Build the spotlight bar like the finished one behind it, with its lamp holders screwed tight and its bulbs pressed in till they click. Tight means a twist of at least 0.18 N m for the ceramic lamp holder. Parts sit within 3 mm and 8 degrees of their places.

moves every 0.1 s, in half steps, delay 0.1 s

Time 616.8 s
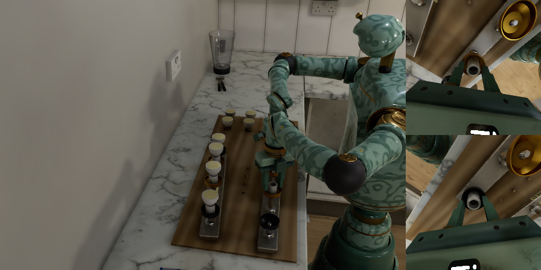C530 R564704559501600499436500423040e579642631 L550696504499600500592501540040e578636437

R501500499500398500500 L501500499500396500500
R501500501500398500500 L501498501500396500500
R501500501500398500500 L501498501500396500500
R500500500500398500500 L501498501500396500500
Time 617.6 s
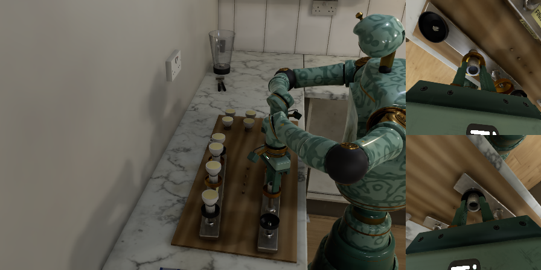C530 R564704558500600499568499427028e580658630 L550696504499600500469499595028e578629438

R499500501500598500500 L500498500500584500500
R497500503500604500497 L500498500500590500500
R497498503501606501500 L500498500500590500500
R497498503501606501500e497464497 L500498500500590500500
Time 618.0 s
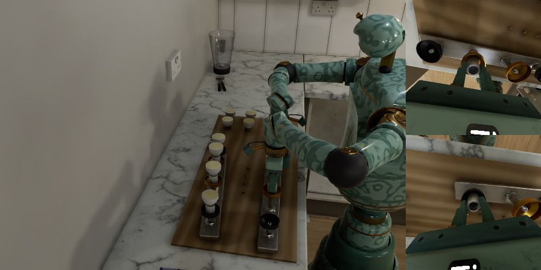C530 R564704558501600499504499400028e579651631 L550696504499600501530500595029e578631437

R497498503500606500500 L500500500500590500500
R499498504500606500500 L500500500500590500500
R499498504501606501500 L500500500501590501500
R499498504501606501500 L500500500501590501500
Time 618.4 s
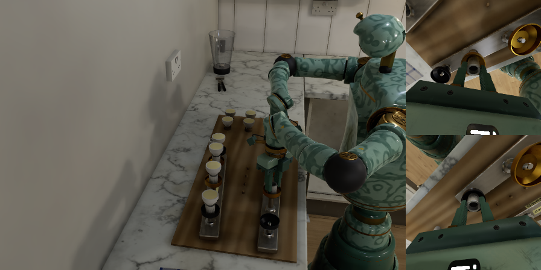C530 R564704558501600499432500426028e579644630 L550696504499600501583500555029e578634437

R500498506501606501500 L500500500500592500500
R500498506500606500500 L500500500499584499500
R500496506500604500500 L500500500500552500500
R500496506501604499500
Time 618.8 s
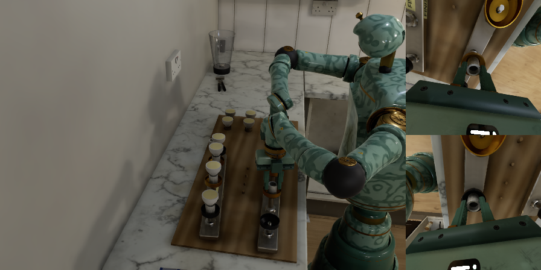C530 R564704558500600499400500496028e579635629 L550696504500600501600500496029e578637436

R503496506501606499500 L501498501499504501500
R503496506503606500500
R504496504501606499500
R504496504500606500500
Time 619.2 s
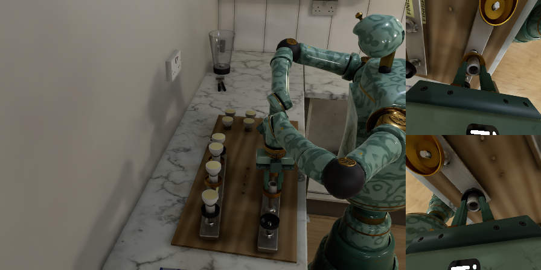C530 R563704558501600499426501568028e580626627 L550696504499600501600501492028e578638436

R504496501500604500500
R504496501501604499500
R506496500501606499500
R506494500500606500500
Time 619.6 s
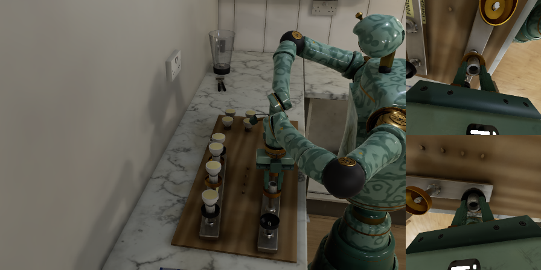C530 R563704559500600500496500600028e582618623 L550696504499600500600501492028e578638436

R504494498499606499500
R504494498499598499500
R503494497500562500500
R503494497500524500500
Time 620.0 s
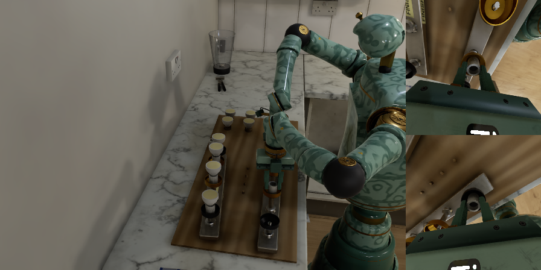C530 R564704559501600500562500578028e585610617 L551696504499600500600501492028e578638436

hold
hold
R501494499499512501490 L499498501501506501490
R501494499499518501500 L500498500501512501490
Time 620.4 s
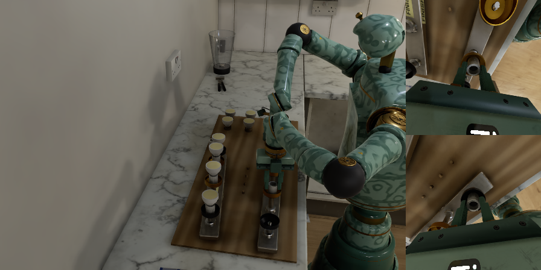C530 R564704559501600500566499575028e585609616 L551696504499600500600501491028e578638436

R500494497497514500500 L500498500500510500490
hold
hold
R499496499499504501500
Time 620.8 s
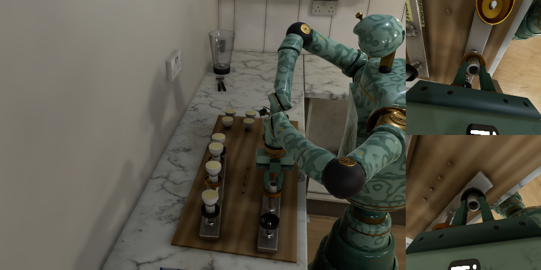C530 R564704559501600500570499571028e586608615 L550696504500600500599500487028e578638436

hold
hold
R500496500500502500500
R500498500500500500512 L500498500500500500512
hold
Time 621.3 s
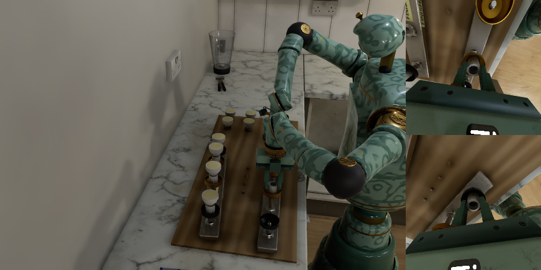C530 R564704559501600500571499571028e586608615 L551696504500600500599500486028e578638436

R501500501
R501500501
hold
hold
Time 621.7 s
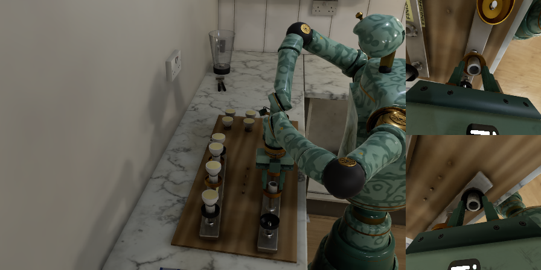C530 R564704559501600500571499571040e586608615 L550696504500600500599500486040e578638436

R500474503500498500500 L503478506500498500500
R496452513500494500500 L505456518
R488454541501488501500 L507456548503496500500e474466530
R478466573503482503500 L509470575503494500505e456466552
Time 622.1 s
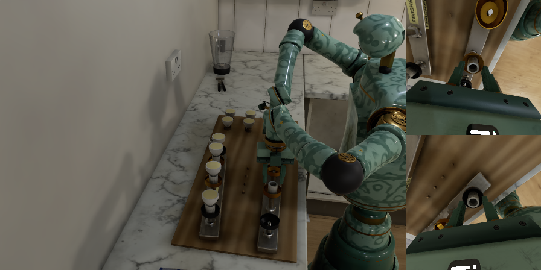C530 R563698561501600500568499573040e587605617 L551690507499600501599501488040e577636437

R471480591504480504500 L511484593503492500500e449472568
R470494598503478506500 L511496602504492498500e445482578
R468502600502478504500 L512504603506494500500e450486582
R467504598503478503500 L512508603506494500500
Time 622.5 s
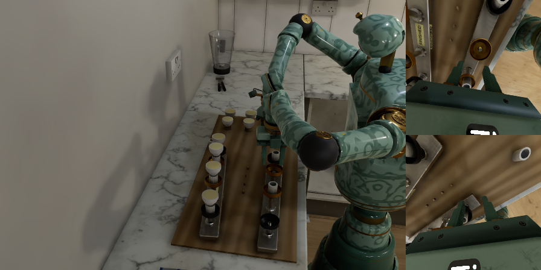C530 R556694581497600502555500583040e591605633 L553687528500600503600500493045e566629452

R467508598504478504500 L514512602506492500500
R468508600503478506500 L514512602506492500500
R470506598503480506500 L512510603504492501500
R470508598503480506500 L512510603504492501500
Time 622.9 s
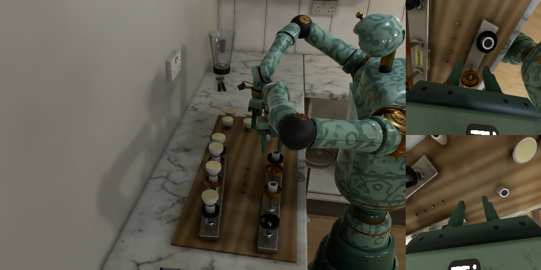C530 R549696603493600502540501592040e595610650 L556690551500600506600500499045e557627472

R467508598503478506500 L511512602507494501500
R467508598503478506500 L511512602507494501500
R468506597503478506500 L511510602506492500500
R468506597502478504500 L512510603506492500500
